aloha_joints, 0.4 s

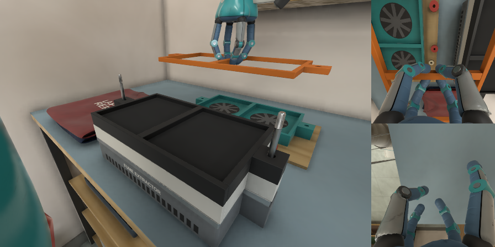R joints 86 44 -59 110 97 -101 121, 398 -115 229, 0 0 -100, 80 -61 0, 20, tips 0 -20 123, 75 0 122, 0 14 124, -32 0 123. L joints 87 66 -74 92 -80 90 -83, 502 303 200, 0 0 -100, -62 -79 0, 17, tips 0 15 123, 15 0 123, 0 -16 123, -16 0 123. Torso joints 425. Base. Head 47 27. Camera 140 67 247, 61 65 -45, 73 -68 0
[1.510, 1.148, -1.300, 1.608, -1.404, 1.569, -1.456, 0.14, 0.000, 0.015, 0.123, 0.015, 0.000, 0.123, 0.000, -0.016, 0.123, -0.016, 0.000, 0.123, 1.508, 0.774, -1.033, 1.916, 1.698, -1.764, 2.115, 0.16, 0.000, -0.020, 0.123, 0.075, 0.000, 0.122, 0.000, 0.014, 0.124, -0.032, 0.000, 0.123, 0.425, 0.000, 0.000, 0.000, 0.820, 0.470]

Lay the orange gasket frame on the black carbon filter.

[1.511, 1.282, -1.306, 1.882, -1.367, 1.533, -1.316, 0.02, 0.000, 0.002, 0.116, -0.003, 0.000, 0.113, 0.000, 0.003, 0.113, 0.001, 0.000, 0.113, 1.508, 0.774, -1.033, 1.916, 1.698, -1.764, 2.115, 0.16, 0.000, -0.020, 0.123, 0.075, 0.000, 0.122, 0.000, 0.014, 0.123, -0.032, 0.000, 0.123, 0.424, 0.000, 0.000, 0.001, 0.817, 0.471]
